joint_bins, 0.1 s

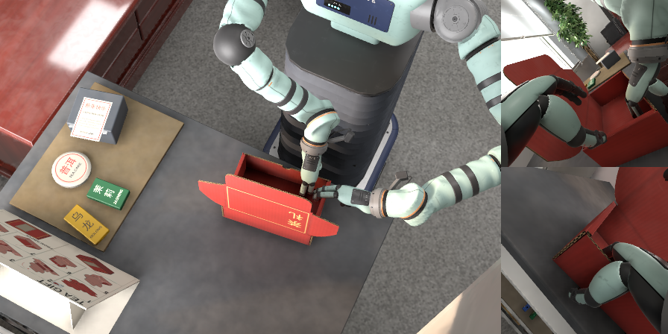R joints 104 14 -115 99 66 -69 141, 429 67 815, -4 0 -100, 99 16 -4, 21, tips 13 22 105, 18 56 105, 3 56 105. L joints 53 65 -53 97 -60 47 108, 497 144 943, 3 -46 -89, -29 85 -45, 60, tips 13 -7 104, 18 -81 105, 3 -78 105. Torso joints 246. Base. Camera 1112 246 2420, -37 -19 -91, -45 89 0

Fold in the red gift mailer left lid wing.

128 128 128 128 128 128 128 75 128 128 128 128 128 128 128 128 128 119 123 142 121 145 131 122 180 128 128 128 128 128 128 128 129 128 128 128 128 128
